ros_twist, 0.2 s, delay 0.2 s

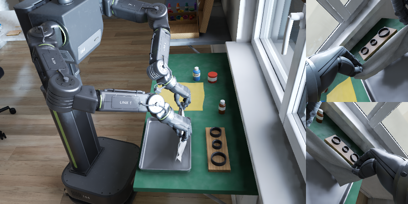R 606 -220 141, 2 1 -100, 95 32 2, 0, tips 13 34 103, 18 44 105, 3 43 104, -10 39 102, -23 41 91. L 561 -52 142, 2 0 -100, -98 -18 -2, 0, tips 14 -32 104, 18 -44 106, 4 -42 106, -11 -38 102, -23 -40 92. Base. Camera 835 -961 901, -33 73 -61, 93 35 -9

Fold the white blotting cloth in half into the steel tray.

right_twist: {linear: {x: -0.088, y: -0.022, z: -0.080}, angular: {x: 0.05, y: -0.11, z: 0.00}}
right_gripper: {position: 0.000}
right_thumb: {thumb_x: 0.000, thumb_y: 0.000, thumb_z: 0.000}
right_index: {index_x: 0.000, index_y: 0.000, index_z: 0.000}
right_middle: {middle_x: 0.000, middle_y: 0.000, middle_z: 0.000}
right_ring: {ring_x: 0.000, ring_y: 0.000, ring_z: 0.000}
right_little: {little_x: 0.000, little_y: 0.000, little_z: 0.000}
left_twist: {linear: {x: -0.085, y: -0.024, z: -0.082}, angular: {x: 0.01, y: -0.10, z: 0.01}}
left_gripper: {position: 0.000}
left_thumb: {thumb_x: 0.000, thumb_y: 0.000, thumb_z: 0.000}
left_index: {index_x: 0.000, index_y: 0.000, index_z: 0.000}
left_middle: {middle_x: 0.000, middle_y: 0.000, middle_z: 0.000}
left_ring: {ring_x: 0.000, ring_y: 0.000, ring_z: 0.000}
left_little: {little_x: 0.000, little_y: 0.000, little_z: 0.000}
cmd_vel: {linear: {x: 0.000, y: 0.000}, angular: {z: 0.00}}
